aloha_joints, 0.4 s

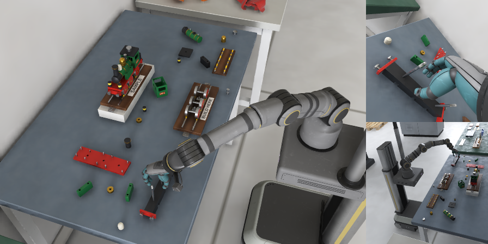R joints -49 56 -3 43 -29 59 61, 534 414 78, 0 0 -100, 100 -5 0, 38, tips 13 15 104, 20 64 105, 5 66 105. Torso joints 465. Base. Camera 254 996 1061, 21 -64 -74, -95 -30 -1
[-0.856, 0.984, -0.059, 0.749, -0.510, 1.034, 1.064, 0.47, 0.013, 0.015, 0.104, 0.020, 0.064, 0.105, 0.005, 0.066, 0.105, 0.465, 0.000, 0.000, 0.000]

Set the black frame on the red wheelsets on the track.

[-0.866, 1.015, -0.078, 0.821, -0.526, 0.943, 1.124, 0.48, 0.013, 0.014, 0.104, 0.020, 0.065, 0.105, 0.005, 0.065, 0.105, 0.465, 0.000, 0.000, 0.000]
